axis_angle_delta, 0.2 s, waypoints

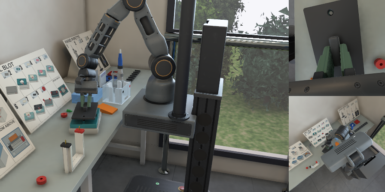R 345 204 95, -12 41 -90, 94 33 2, 16. Base. Camera -199 1250 605, 24 -90 -37, -96 -27 4

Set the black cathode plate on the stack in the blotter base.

position: 0.0 0.0 -0.5; rotation: 0.73 -0.40 -0.55 0.1; gripper: 0.8
base: 0.0 0.0 0.0
